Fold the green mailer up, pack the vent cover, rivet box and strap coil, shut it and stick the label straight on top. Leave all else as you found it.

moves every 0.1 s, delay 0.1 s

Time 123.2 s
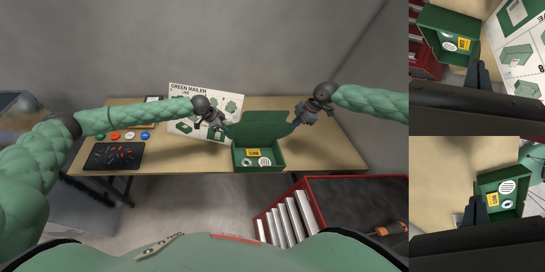C552 R606649381479598501496501400002e685557279 L526653380561579504494500600002e373602339 E498552

R497500485506525501500 L502500484506477499500
R496501481507530502500 L503501479507471499500
R495501480507531503500 L505502480507470498500
R494502483506531503500 L507503483506470497500
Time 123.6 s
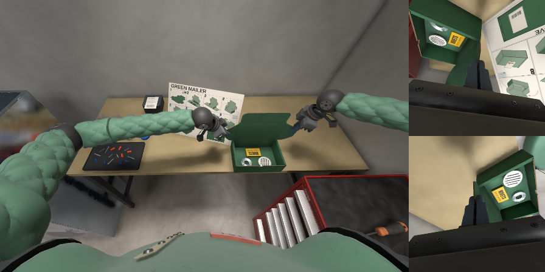C552 R605650375481596519457509410002e688556268 L528653374555576534457491590002e373615332 E498552

R493502485506530504500 L508503485506470496500
R491503486506530505500 L509503486507470495500
R490503486506529505500 L510504486507471495500
R489503486506529506500 L511504487507471494500
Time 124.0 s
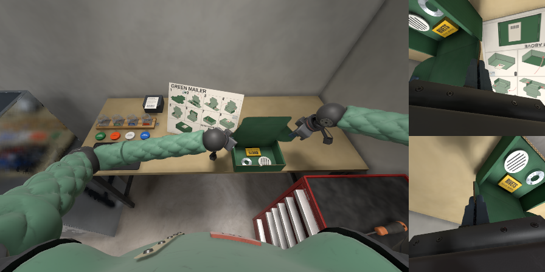C552 R602651369487593535422512438002e689556262 L531655368538568562422488561002e386637322 E498552

R489504487507530507500 L512504487507470493500e549542478
R488504489506529508500 L512504489506471492500e550536480
R488504491506528508500e498505509 L512505491506472492500e552533479
R487503493507528509500 L512504493507472491500e553529478
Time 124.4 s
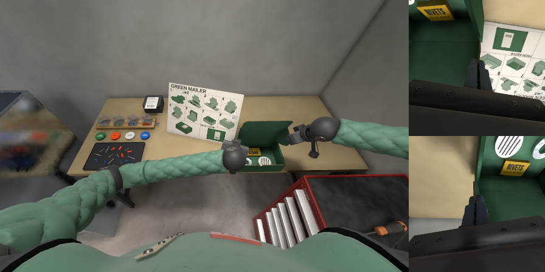C552 R597654365497587549401505484002e688558263 L536657364510557582401495515002e406654312 E498552

R488504493507526509500 L511505494507474491500e549523480
R492509490512515506500 L507509492512485494500e526514487
R497513488519504502500 L501513489518496498500e502505493
R499515485521499499500 L498515488521501501500e491500497
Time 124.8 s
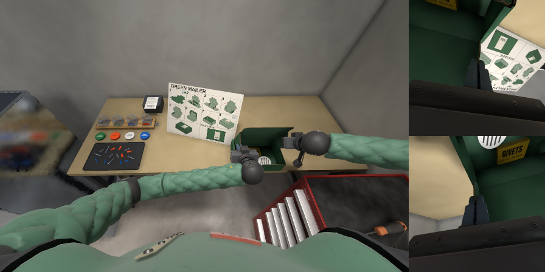C552 R594658361501574567400498503002e688561263 L539662361498538593400501498002e416661305 E498552

R499516486521498499500 L497516489522502501500e493499499
R500517488521498499500 L498517492522502501500e495499500
R500514490517498498524 L498514494518501501500e499499501
R500506493509497497500 L499507496510500501500
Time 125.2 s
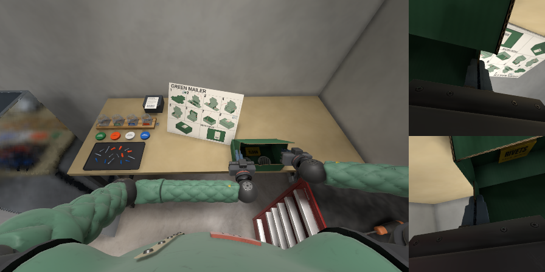C552 R595665357500554584400500500002e688566262 L539668358500513599400500500002e412660305 E498552

R501495489501497497528
R501483474 L499498499501500500500
R505474471497495496528
R515470487493486489500 L499498498
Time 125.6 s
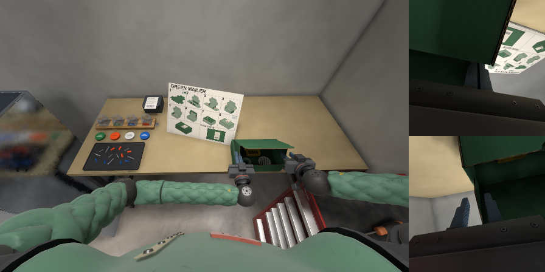C552 R596659348498554584400504495051e689560253 L538669358500511599400500500002e412660304 E498552

R522468503490479484500
R520469509490478483500
R514471509491480485500
R508471511492480485500e500479489 Le502500501
